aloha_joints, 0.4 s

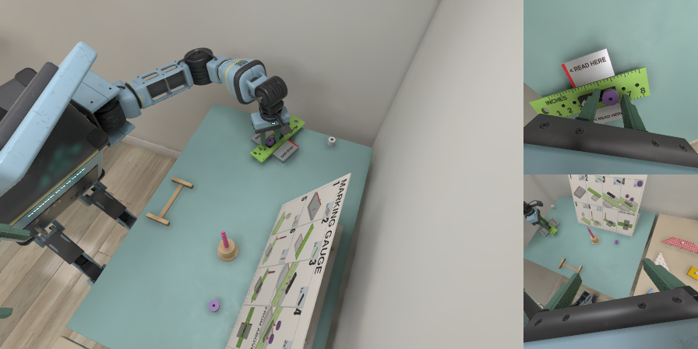R joints 145 39 -47 107 -76 103 34, 433 -144 381, 46 45 -76, 69 -72 0, 110. L joints 116 76 -70 90 -92 103 -26, 487 526 51, 1 0 -100, -64 -77 -1, 37. Torso joints 311. Base. Camera 831 -50 862, -30 46 -84, 84 55 0
[2.030, 1.330, -1.228, 1.579, -1.602, 1.789, -0.452, 0.34, 2.528, 0.688, -0.819, 1.862, -1.321, 1.792, 0.594, 1.00, 0.311, 0.000, 0.000, 0.000]

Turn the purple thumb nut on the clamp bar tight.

[2.025, 1.327, -1.222, 1.577, -1.604, 1.792, -0.319, 0.00, 2.528, 0.687, -0.819, 1.862, -1.321, 1.792, 0.594, 1.00, 0.311, 0.000, 0.000, 0.000]
